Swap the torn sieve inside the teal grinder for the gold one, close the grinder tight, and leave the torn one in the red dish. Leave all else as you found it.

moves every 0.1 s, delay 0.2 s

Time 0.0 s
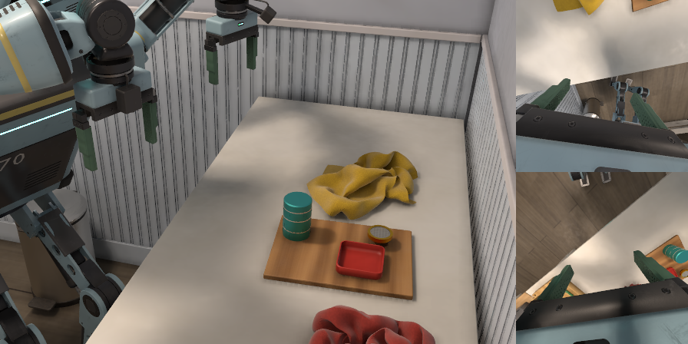C529 R447610460500600500564500577110e379575429 L488612555500600501436501423110e463571626

hold
B505501498
B517503494
B533505489
B546507486
B553509484
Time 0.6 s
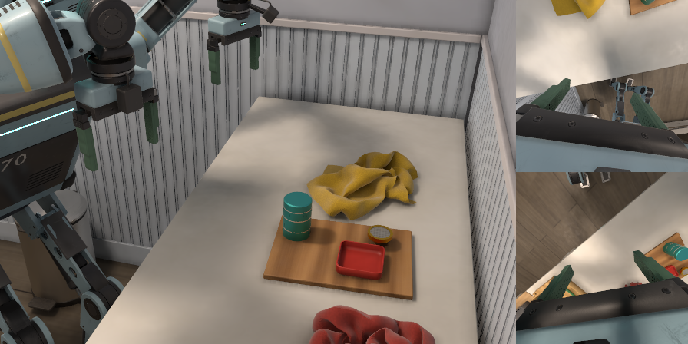C529 R448609459500600500564500576110e381575428 L489611553501600500436501423110e466571624

B552509483
B544507485
B530505490
B513502496
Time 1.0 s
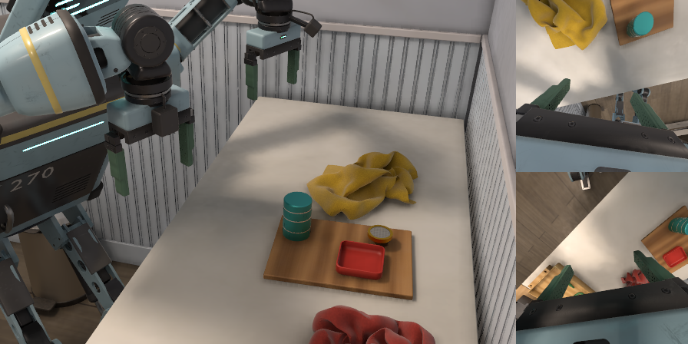C529 R465610441499600500568500573110e393575416 L511612533500600501432501427110e488571607

hold
hold
hold
hold
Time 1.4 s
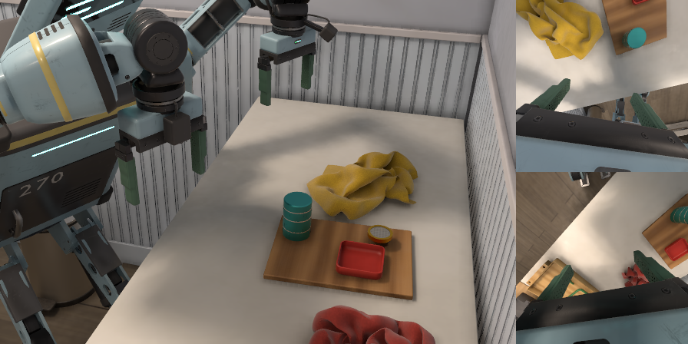C529 R468610437500600500569500572110e398575411 L515612528500600501431501428110e496571601

hold
hold
hold
R500503504503501502500 L501503495500501500500
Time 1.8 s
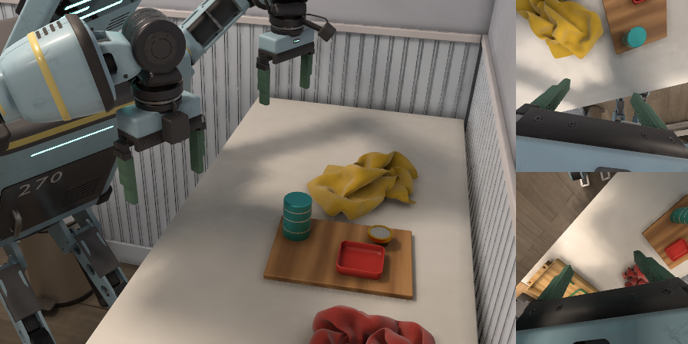C529 R468610437500600500569500572110e398575411 L515612528500600501431501428110e496571601

R501507509506502504500 L503507488500502500500
R502512518512503507500 L505513478500504500500
R502516526518505510500 L506517471500506500500
R503520532522505513500 L507521467500507500500
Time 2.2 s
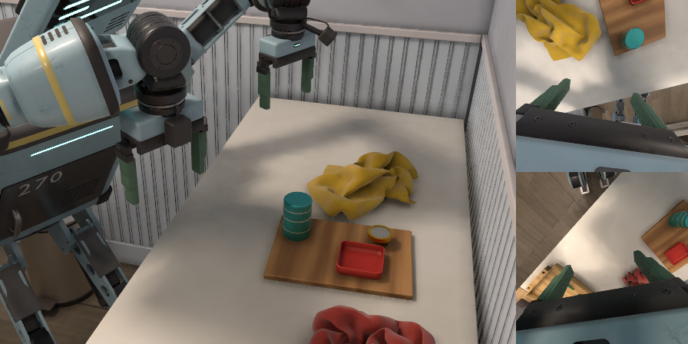C529 R468612440496600507571498571110e399576411 L516614525500600501430501429110e497570599

R503522534524505514500 L507523466499508500500
R504522536525505515500 L507523467499508500500
R505521535525506515500e519535502 L506523470499508500500
R506521535524505516500e520535506 L505523474499508500500
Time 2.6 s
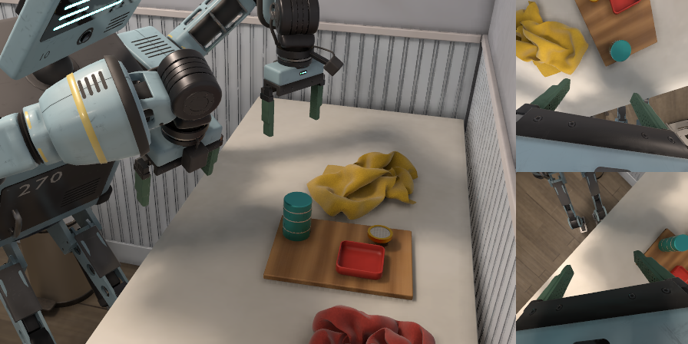C529 R469620453478590539577491563110e407586411 L519623511500600501422501437110e501567587

R507521534524505516500e519539508 L505522477499508500500e515511479
R509521534525504516500e519543510 L504521480499508500500e515514482
R511521532525504517500 L504522483499508500500e514515485
R511520532524504518500 L502521486499508500500e513515488
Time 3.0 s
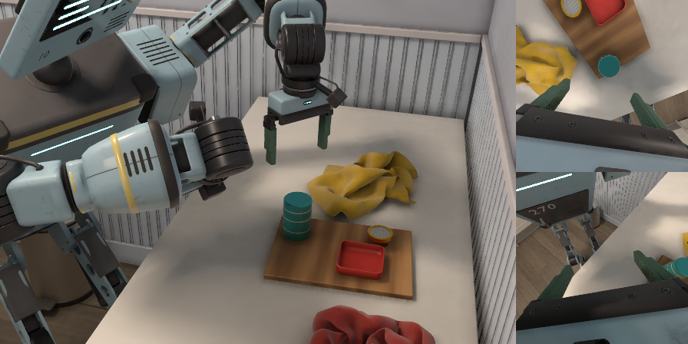C529 R472629468464563569584489554110e416602414 L521633500500600501415500447110e506568576

R512519531524504518500 L502520490500508500500e510513491
R512519529522504517500 L502519494500508500500
R511517524520503515500 L501516496500507500500
R508511517514503511500 L500511498499505500500
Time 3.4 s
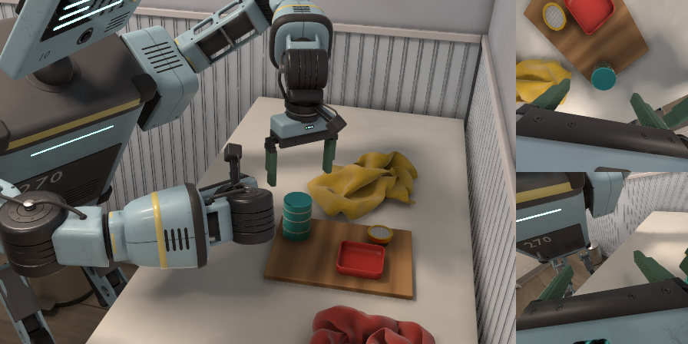C529 R477637482456523587589495546110e423621421 L522641495500600500410500457110e511574570

R505507511509502507500 L499506499
R503503505 L500503500500501500500
hold
hold
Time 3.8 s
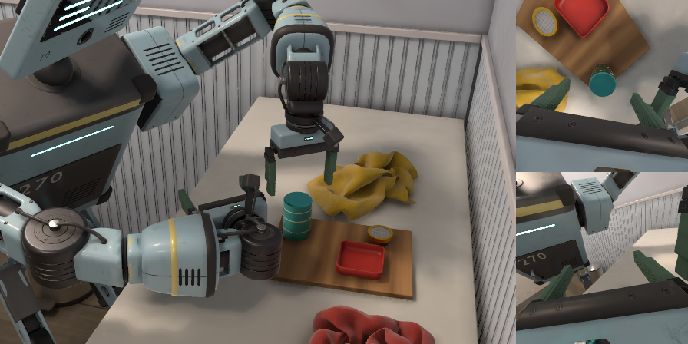C529 R480642488458500591591500542110e427634429 L523646494500600500407500463110e513576569

R500501500500500500500
hold
hold
hold
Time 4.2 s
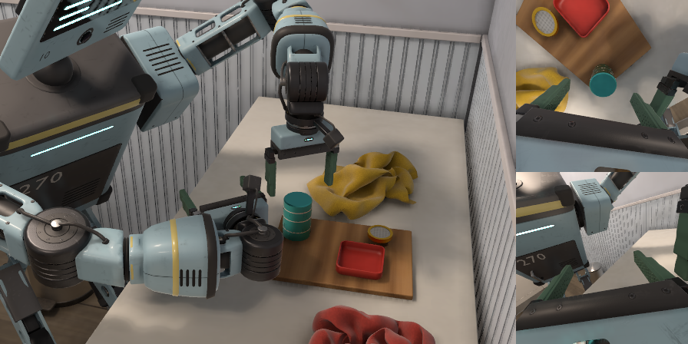C529 R480642488458500591591500542110e427635430 L523646494500600500407500463110e513576568

L498512501500500500485
L497524501500500500469
L498533501
L499535500500500500480
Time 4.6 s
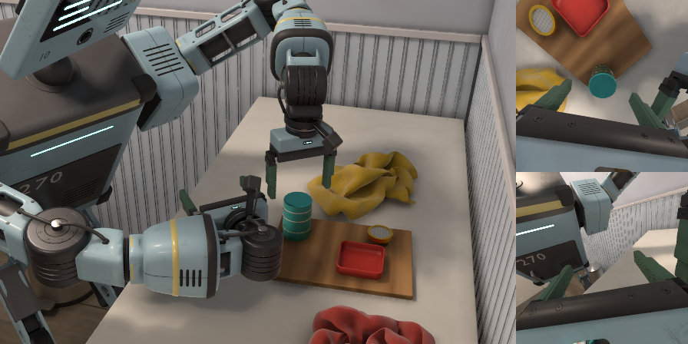C529 R480642488458500591591500542110e427635431 L522649494500600500407500464098e513577568

L500531500
L500523500
L500513501
L500506500
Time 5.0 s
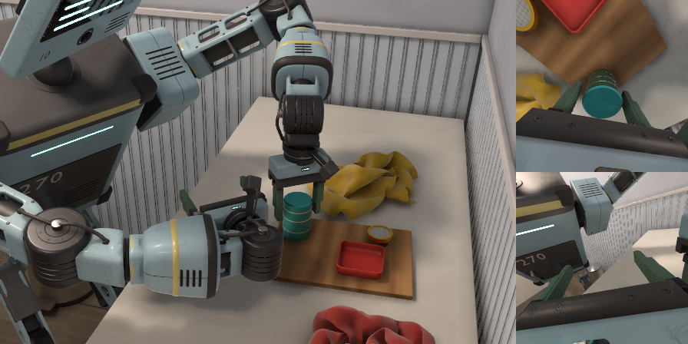C529 R480642488458500591591500542110e427635430 L522661494500600500407500464070e516581566

L500502500
hold
hold
L500500500500500500474
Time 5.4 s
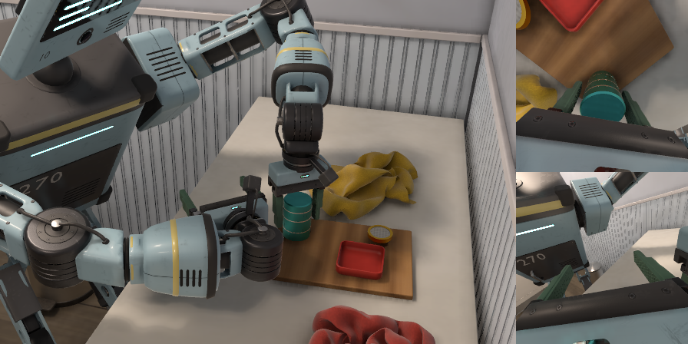C529 R480642488458500591591500542110e427635430 L522665494500600500407500464070e516582565

hold
hold
hold
hold
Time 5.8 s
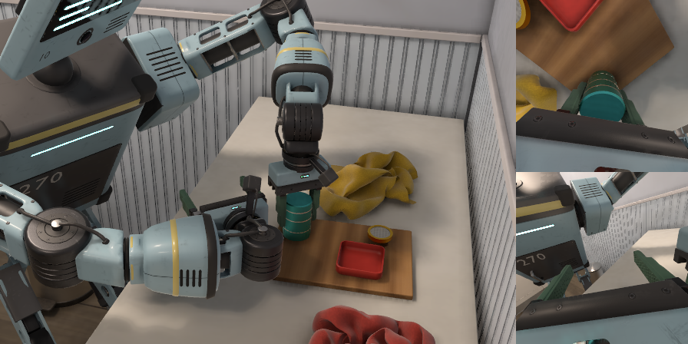C529 R480642488458500591591500542110e427635431 L522665494500600500407500464056e516582565

hold
R500500500500500500490 L499487500500501500500
R500500500500500500482 L498473499500502500500
L494459498499504500500
L490451498500506500500
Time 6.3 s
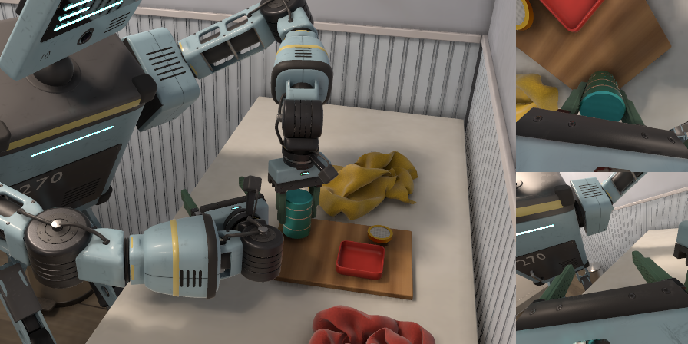C529 R480642488458500591591500542098e427635431 L522662494500600500407500465056e516581566

L485446497500507500500e493488506
L480447495500507500500e495492503
L471455494500508500500e494490497
L461465491501508500500e495490491
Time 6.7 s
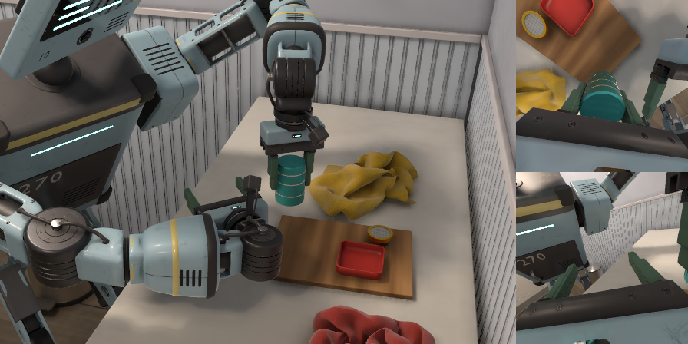C529 R480642488458500591591500542092e427635431 L517641493500600499404500473056e513576569

L452478489501507501500e496491486
L447490489500507501500e499496481
L447498489500507501500e498495479
L451504490500506501500e499497476
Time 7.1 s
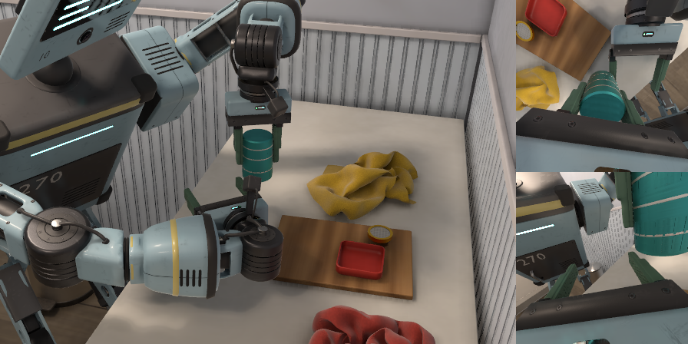C529 R480642488458500591591500542092e427635431 L499628489500600500401500483056e510572566

L467511493500504501500e503505480
L484516496e505508488
L495512499e503506495
L499505500
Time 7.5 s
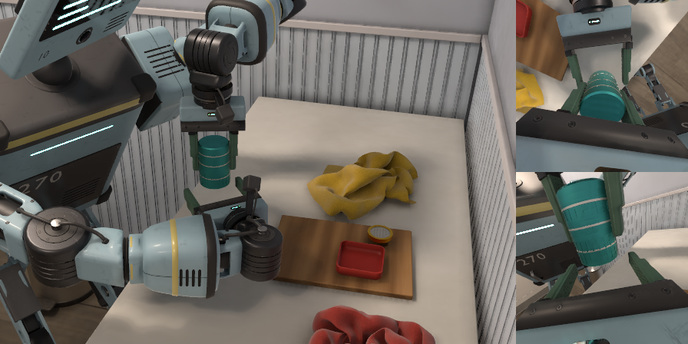C529 R480642488458500591591500542092e427635431 L482631485500600500400500491056e510571557

hold
hold
hold
R500500500500500500478 L503506500
R500500500500500500460 L505511501
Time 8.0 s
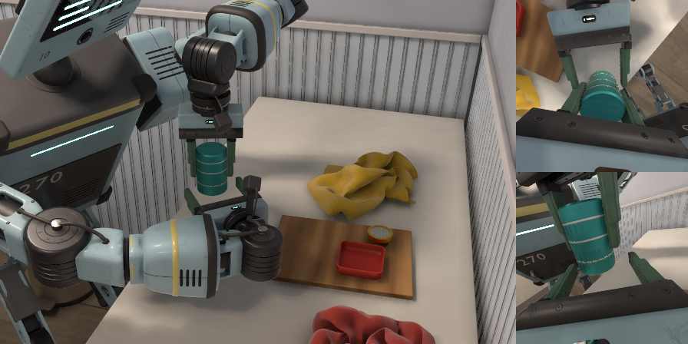C529 R480642488458500591591500542092e427635431 L482633485500600500400500491056e511573555

R500500500500500500460 L504509501
R500500500500500500472
hold
hold
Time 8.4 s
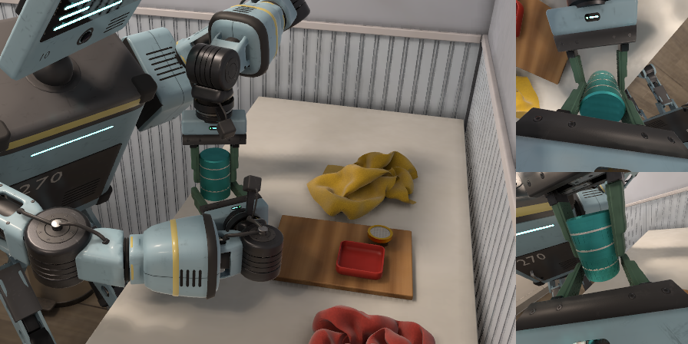C529 R480642488458500591591500542058e427635431 L483636485500600500400499491056e512574556

hold
R500500500500504500490 L500499500500477499500
R500500500500508500500 L500499500501454499500
R501500500500511500500 L500499500501444500500e491486501
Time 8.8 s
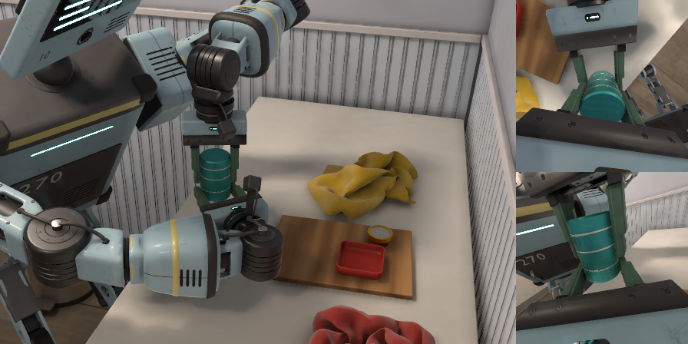C529 R480642488458500591591500542055e427635431 L483636485500600500401499488056e512574556

R501500500500511500500 L501499500501443500500
R501500500500511499500 L501499500501443499500
R501500500501510499500 L501499500501443499500
R500499499501510499500 L501499500501443500500
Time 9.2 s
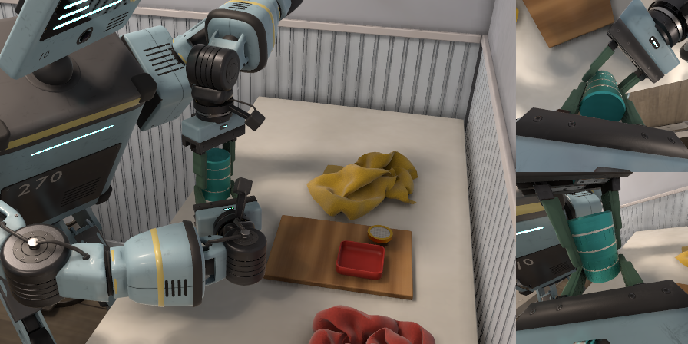C529 R481642489472500596596500528055e421637422 L483636485499600500440499420056e509568556

R501499499500510500500 L502499501501443500500e486485501
R501499499500510499500e485501483 L501499501501443500500e488488501
R500500499500510499500 L501499501501443500500e493493500
R500500499500510499500 L501499501501443500500e497497500
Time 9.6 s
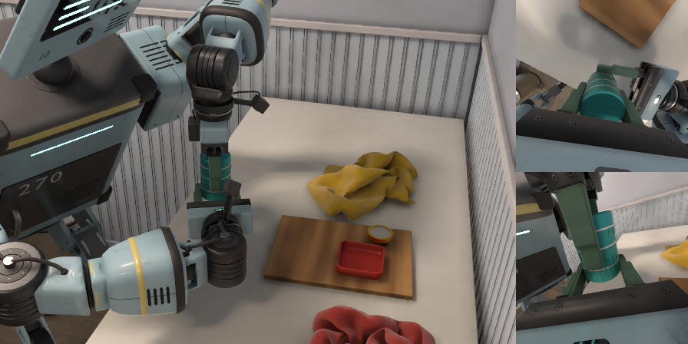C529 R481642489487500599599501513055e415639414 L483636485500600500519500402056e503561556

R501500499500510499500 L501500501501443500500e500499500
R501500498501510499500 L501500501501444500500e500500499
R501500498501510499500 L501499501501444500500e500500499
R500500498500510499500 L501500501502443500500e500500499
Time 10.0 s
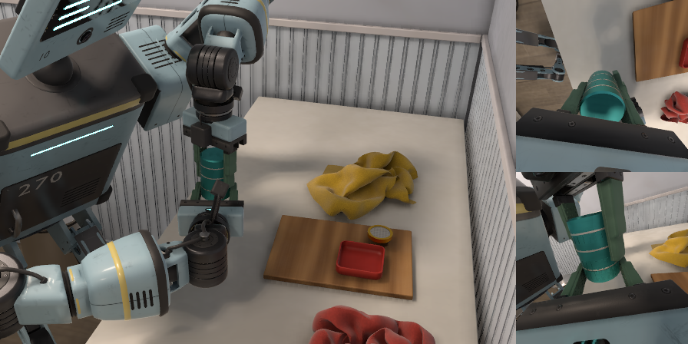C529 R482642489500501600600501500055e409639408 L483636485500600499580500440056e501559557

R501500498500510499500 L500499501502443500500e499500499
R501500498500510499500 L500500501501443500500e499500500
R501500498500510499500 L500499501501444500500e500499500
R501499498500511500500 L500499501501444500500e500499500
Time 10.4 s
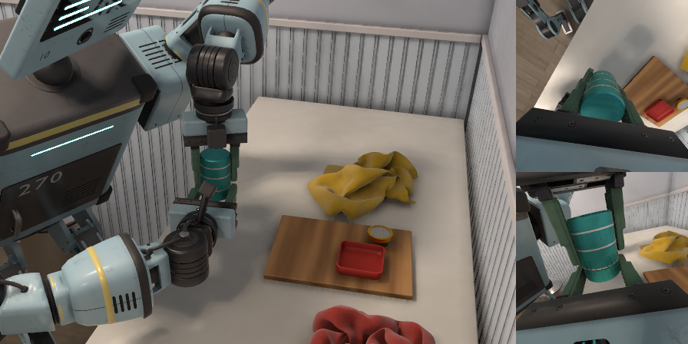C529 R482642489516500599599500484055e403641404 L483636485500600499596500529056e501559556

R501500498500511500500 L500500501501444501500e500500499
R502500498500510500500 L500500501501444500500e499500499
R502499498500510500500 L500499501501443500500e499500499
R501500498501511500500 L500500501501443500500e500500499
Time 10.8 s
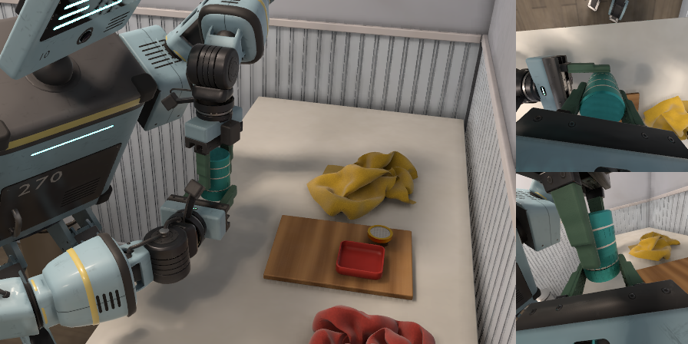C529 R483642489531501595595500469055e398641400 L483636485500600499543501590056e501559557

R501500498501511500500 L500500500501444500500e499499499
R501500498500510500500 L500500500501444500500e499499499
R501499498500509500500 L500499500501447500500e499500499
R501499499500506500500 L500499501501467500500
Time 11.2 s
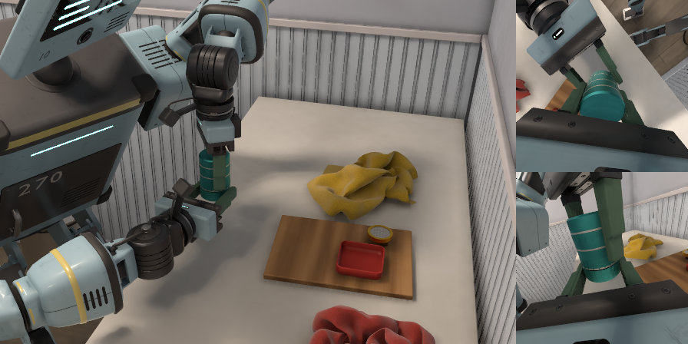C529 R483642488545500589589500455055e394642398 L483636485500600500462500593056e501559557

L500500501501488500500
hold
hold
L500501500500500500510
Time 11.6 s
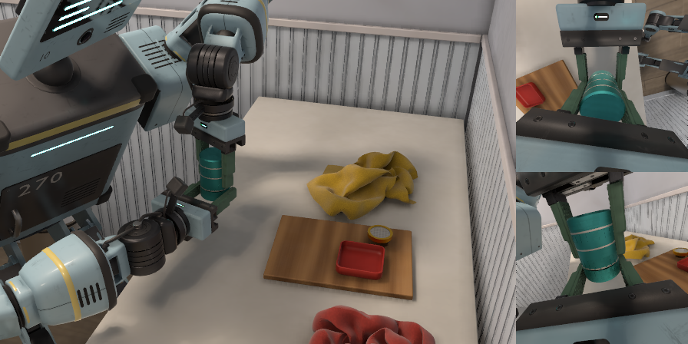C529 R483642488551500586586500449055e392642397 L483636485500600500429500570056e501559557

L500501500500500500508
hold
hold
L500500500500504500505e505505499
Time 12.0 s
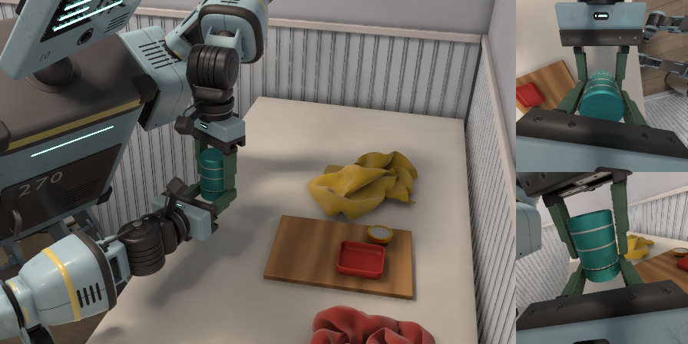C529 R484642488551500586586500449055e392642397 L483636485500600499429500570064e501559557

R499500501500496500500 L499500500500523500500e519520499
R499500501500492500500 L500500500500544500500e528532499
R500500501500490500500 L501500501500554500500e523529499
R499499501500490500500 L500500500499556500500
